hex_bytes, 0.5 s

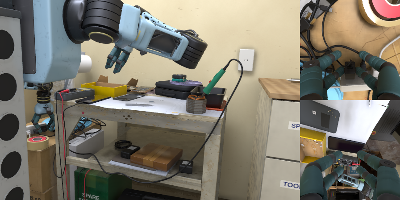R -144 79 1044, -46 89 6, -13 0 -99, 28, tips 19 -22 131, 19 22 131, -19 21 131, -19 -22 131. L -500 400 1217, -3 100 6, -81 1 -59, 33, tips 18 25 131, 19 -24 131, -19 -18 129, -19 18 129. Base. Camera 841, 1 19 98, 100 -3 0

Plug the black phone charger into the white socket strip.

800800800800800800C048008008008008008008008008008008008007F5802708800800800B3D8008008008008008008007AD82B800855821800800800
